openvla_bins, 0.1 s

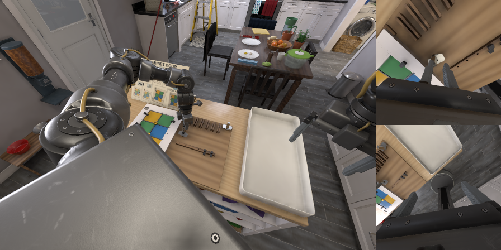R 319 66 352, 0 64 77, 67 57 -48, 110. L -12 5 829, 0 64 77, 30 73 -61, 24. Base. Head 48 50. Camera 1617, 0 -64 -77

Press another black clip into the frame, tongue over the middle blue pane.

128 128 128 128 128 128 255 135 134 123 128 118 117 56 128 128 128 128 128
